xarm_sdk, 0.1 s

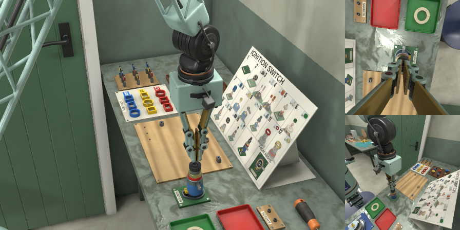R 596 270 154, 0 0 -100, -100 2 0, 4. Base. Camera 267 -676 938, 23 80 -55, 96 -28 -2
arm.set_servo_cartesian([595.9, 269.8, 153.5, -179.7, -0.2, -91.2])
arm.set_gripper_position(19)
base.move(0.0, 0.0, 0.0)

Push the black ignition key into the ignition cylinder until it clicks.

arm.set_servo_cartesian([595.9, 269.8, 147.5, -179.7, -0.2, -91.2])
arm.set_gripper_position(0)
